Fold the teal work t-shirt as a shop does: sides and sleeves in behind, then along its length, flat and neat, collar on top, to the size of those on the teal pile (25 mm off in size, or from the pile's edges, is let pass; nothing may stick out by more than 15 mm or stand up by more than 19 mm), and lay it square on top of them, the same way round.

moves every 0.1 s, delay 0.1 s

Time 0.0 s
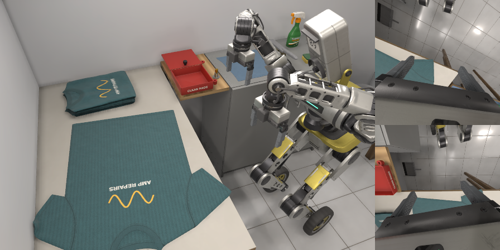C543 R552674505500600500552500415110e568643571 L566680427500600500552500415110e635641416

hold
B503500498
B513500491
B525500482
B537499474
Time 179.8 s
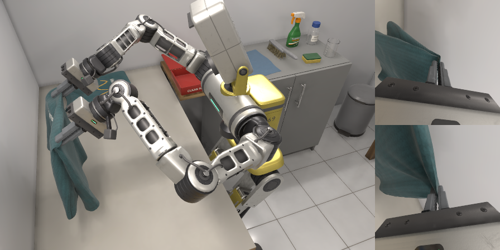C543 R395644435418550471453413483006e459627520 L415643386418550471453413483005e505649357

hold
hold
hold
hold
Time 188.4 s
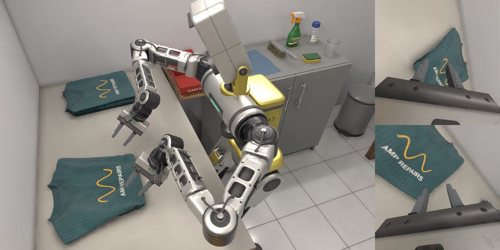C543 R429710453439577479423449538048e451657535 L451710393439577479423449538048e520672342

R473486495490514494503 L475487487490514495503
R472488494490514494500 L474489487490514495500
R472490493490514495503 L473490487490514495500
R471491492491514495500 L472491487490514495500
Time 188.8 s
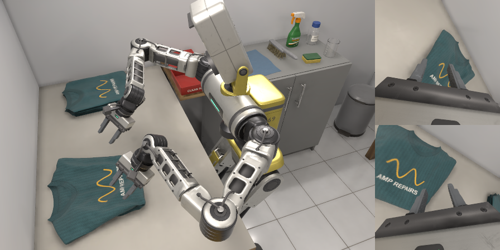C543 R417705451442579480430464561054e451658534 L440704388442579480429463561051e517667344

R471492492491514495500 L471493487490514495505
R470495492490514495500 L471495487490514495500
R470496491490514496504 L471496488490514495500e490491508
R471497491491514496500e496500484 L471498488491515495500e489492510
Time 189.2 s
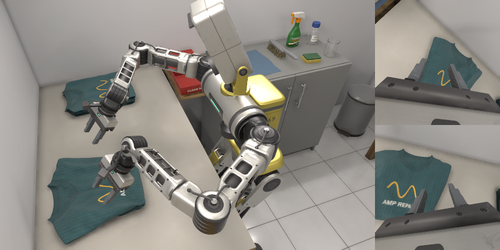C543 R404702447444581481443479579058e449659528 L427701382444580480442479579056e512664347

R472498491491514496500 L471498488491515495504
R473499491491513496500 L473500489491514496500
R475501492492512496503 L475501491491513497500
R479501493494509497500 L478501492493509497500
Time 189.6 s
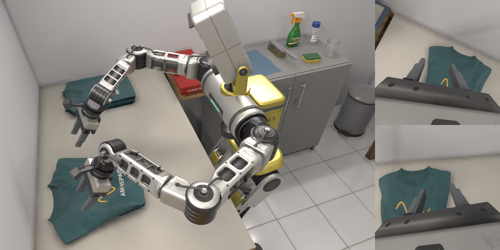C543 R391701444445582481460494591061e447660520 L415701377445582481460494591060e506662353

R483501494496506499500 L482501494496506498500
R490501497498503500500 L490501496
hold
hold
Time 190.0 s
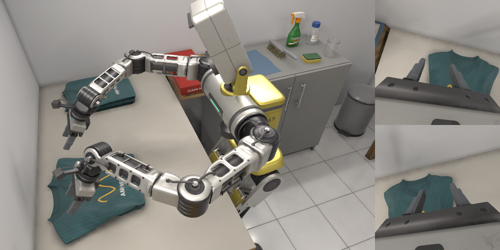C543 R385702441446582481467500594061e447661516 L408702375446582481467500594060e503662355

R500500500
hold
R497502501 L498502499
R494504503500500499496 L496504497500500500497
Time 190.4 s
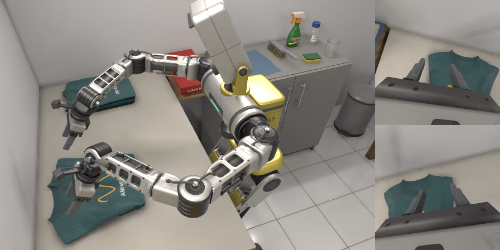C543 R385702442446582481467500594061e447661516 L408702375446582481467500594060e503663356

R489509505 L493509494500500499500
R485513507500500499495 L490513491500500499497
R481520508501500499500 L488519490501500499500
R480525509501500499497 L487525489501500498497
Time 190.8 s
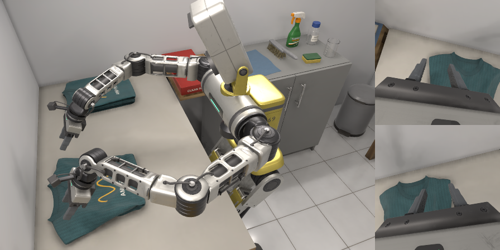C543 R378708445447583482467500594054e447664515 L404708371447583482467500594054e501665358

R481531508501500498500 L487531489
R483535507 L489535491500500499500
R487538504500500499500 L491538493500500499500
R491539503 L493539495500500499500
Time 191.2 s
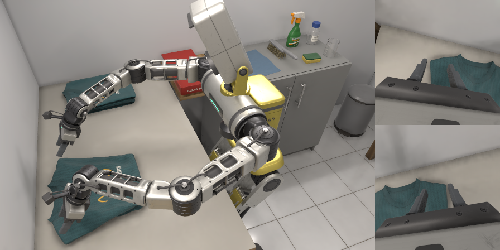C543 R371723447449584482467500594051e446672511 L399723367449584482467500594051e498673363

R494537502 L496537497
R497533500500500500497 L498533498500500500497e498513507
R499526500 L499527500
R499521500 L500521500
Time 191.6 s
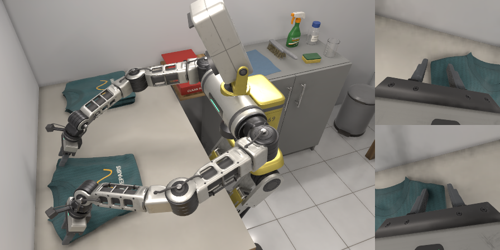C543 R369737448450585482467500594048e447679508 L398738366450585482467500594048e496680367

R500515500 L500514500
R500508500 L500508500
R500504501 L500504500
R500504500501500499491 L500503500500500499491
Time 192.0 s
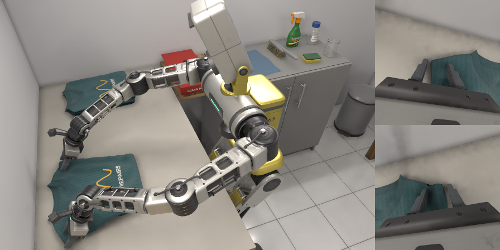C543 R369741448449584482467500594048e448681507 L398741367449584482467500594048e496682368

R501504499 L499503501
R501503498501500499483 L499503502500500499490
R501503497 L499503503
R501503496500501500490 L499503504500500500490
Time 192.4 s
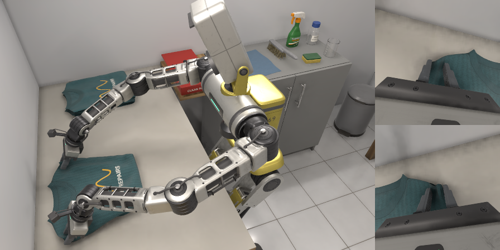C543 R370741447450585482467500594029e448681506 L397741368450585483467500594029e495682369

R502503495 L498503506
R502503496501500500491 L498503505499500499490
R503503494 L498502506
R502503495501500499495 L499502504500500499495
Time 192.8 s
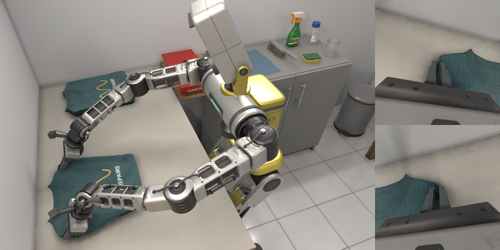C543 R370741445449584483467500594010e448681505 L396741370449584482467500595008e494682370

R502502495500500499495 L499502504
L499502504
R501503497
hold
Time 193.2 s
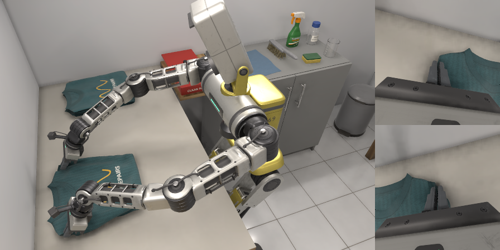C543 R371741443449584483467500595005e448681504 L396741371450585482467500595004e494682371

R501503498500500499490
R501503499
hold
hold
R501500500500500500500 L500499501500500500500
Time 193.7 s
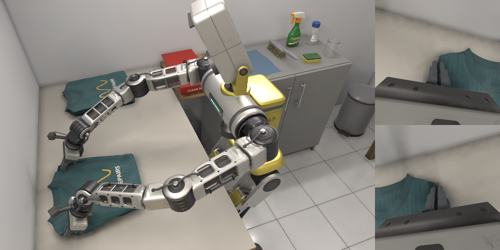C543 R371741443450585483467500595004e448681503 L396741371450585482467500595004e494682371

R502496500500500501500 L500495502500500501500
R502489500499500502500 L501488501499500502500
R502481500499500503500 L502481500499500503500
R504472501498500505500 L504473501499500505500
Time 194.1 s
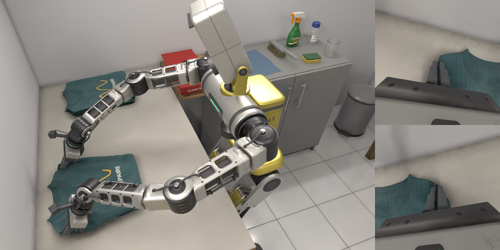C543 R372737443447583482467500595004e447679507 L397736372447583482467500594004e495680367

R507466501498500506500 L506466503498500507500
R512460503497500508500 L512460504497500508500e515480476
R516456504497500510500 L516456505496500509500e517478476
R521454507497500510500 L521455506496500510500e521480475
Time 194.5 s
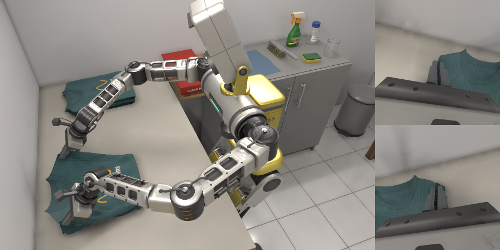C543 R377719444437575478468500595004e447671519 L401719373437575478467500594004e502672357

R525455507496500510500e504483530 L525455508497500511500
R529458508496500511500e506484530 L529458510496500511500
R533461509496500511500e507487528 L532460511496500510500
R536467511497500510500e508490527 L536466511496500510500
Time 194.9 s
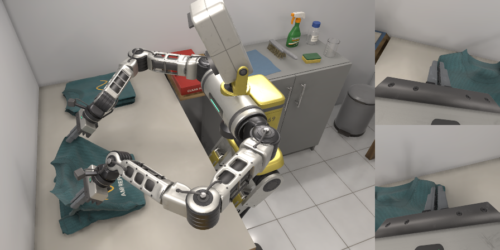C543 R389701448426562474467500595004e449665532 L414700377426562474467500594004e512665347

R537470511497500509500 L537471511497500509500
R536477510498500508500 L535478511497500508500
R532484510498500507500 L532484511497500506500
R527490508498500505500 L527490509498500505500
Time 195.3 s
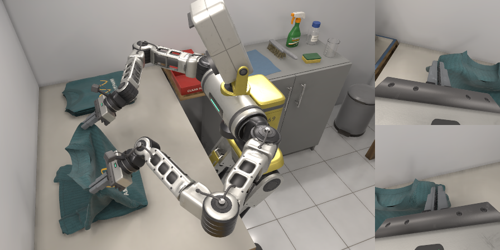C543 R405690453418550472467500595004e453662540 L430690382419551472467500594004e520662342

R521494506499500503500 L521494507499500503500
R514497504 L514497504499500502500
R509499502500500501500 L508498503
R504500501 L504500501
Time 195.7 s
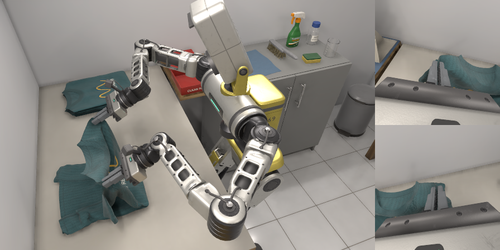C543 R412688455417547471467500595004e454662543 L437688384417547471467500594004e523662340

hold
hold
hold
hold
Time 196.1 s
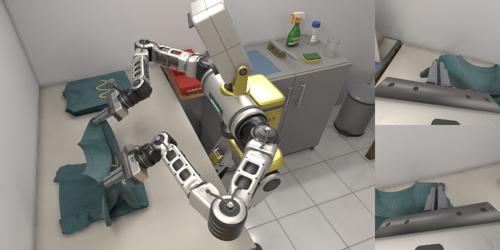C543 R412688455417547471467500595004e454663543 L437688384417547471467500594004e523662340

hold
hold
hold
hold
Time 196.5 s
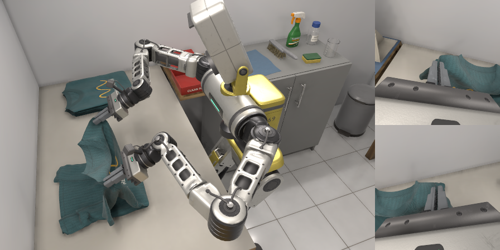C543 R412688455417547471467500595004e454663543 L437688384417547471467500594004e523662340

hold
hold
hold
hold
hold
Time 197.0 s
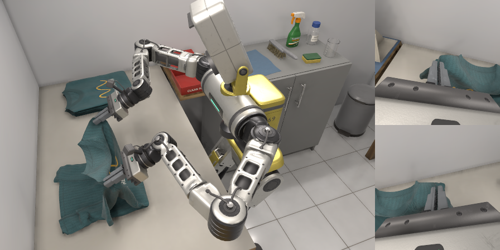C543 R412688455417547471467500595004e454663543 L437688384417547471467500594004e523662340

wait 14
B494500500
B484500500
B472500500
B461500500
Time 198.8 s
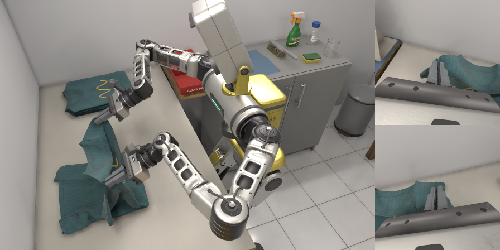C543 R416688456417547471467500595004e460663545 L441688385417547471467500594004e529662342

B452500500
B445500500
B439500500
B436500500
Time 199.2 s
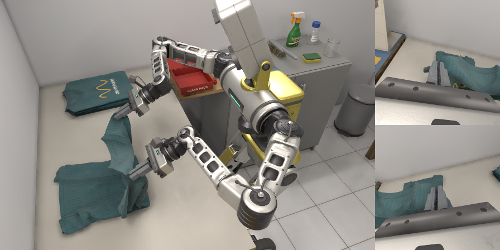C543 R437688464417547471467500595004e482663553 L462688393417547471467500594004e552662350

B436500500
B439500500
B443500500
B450500500
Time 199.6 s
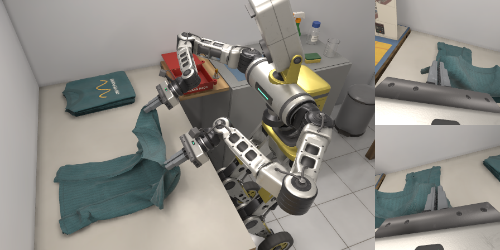C543 R464688473417547471467500594004e508663562 L489688402417547471467500594004e578662360

B458500500
B468500500
B479500500
B491500500
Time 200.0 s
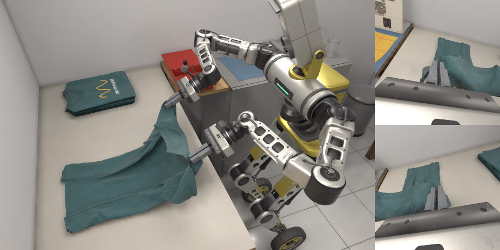C543 R481688479416547471467500595004e522663567 L505688408417547471467500594004e592662365

hold
hold
hold
hold
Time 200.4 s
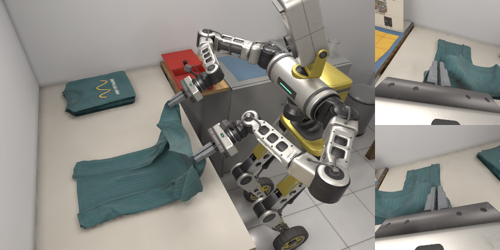C543 R481688479417547471467500595004e522663567 L506688408417547471467500594004e592662365

hold
hold
R501500500501499500500 L501500500499501500500
R501500500501497501500 L501500500499503500500
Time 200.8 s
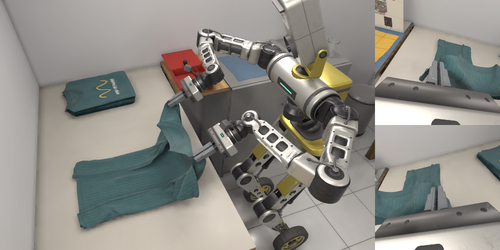C543 R481688479417547471467500594004e523662567 L506688409417547471467500594004e592662365

R502501501502494501500 L502501501497505499500
R504502502504492502500 L504502502496508498500
R505502502506489503500 L505502502494511498500
R506503502507487503500 L506503502493513499500
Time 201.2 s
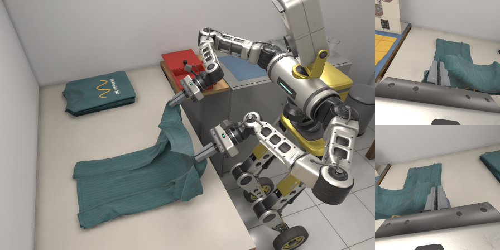C543 R483688480419546465458495591004e525663572 L507689409415547477477506597004e597662363

R507504503508485504500 L507504503492515499500
R509505503508484505500 L509505503491516498500
R510506503508484505500 L510506503490516499500
R511508504508484505500 L511507504491516500500
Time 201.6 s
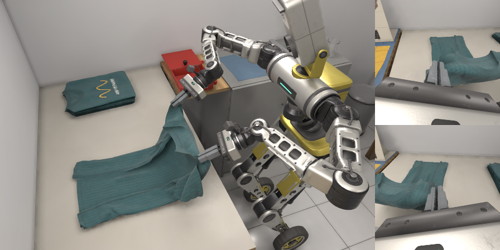C543 R486690481425546453440481577004e530664580 L511691410412547490499519598004e606663359

R512509505507484505500 L512509505491516499500
R513510505507484506500 L513510505491516500500
R514512505507484506500 L514511505491516501500
R514513505507484507500 L514513505491516501500
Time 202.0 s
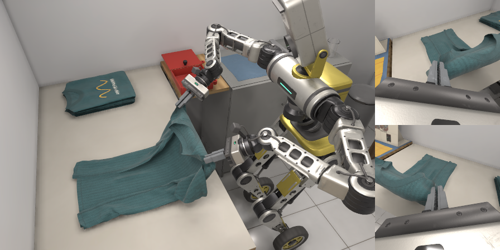C543 R491695483434546441425467558004e537665588 L516695412411546505522533592004e616664357

R514513505506484507500e516500514 L514514505490516501500
R514514505506484507500 L514514505490516502500
R513514505506484508500 L514515504491515502500
R513516505505484508500 L513516504491515502500
